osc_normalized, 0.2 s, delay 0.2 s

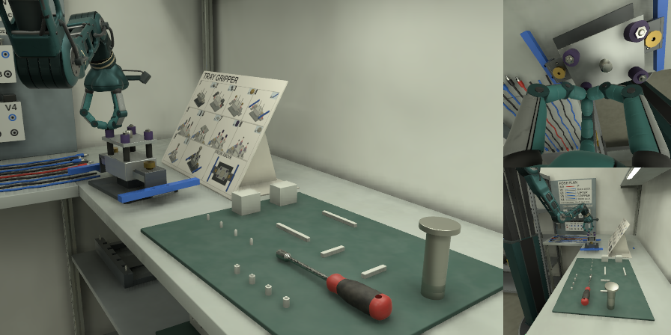R 219 482 149, 0 0 -100, -46 -89 0, 5, tips 0 -11 137, 8 4 137, -11 6 137. Base. Camera 197 -730 361, 29 92 -26, 95 -30 0

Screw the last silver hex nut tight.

[-0.002, 0.000, 0.000, 0.000, 0.005, -0.657, 1.00, 0.000, 0.000, 0.000, 0.000, 0.000, 0.000, 0.000, 0.000, 0.006, 0.000, 0.000, 0.000]
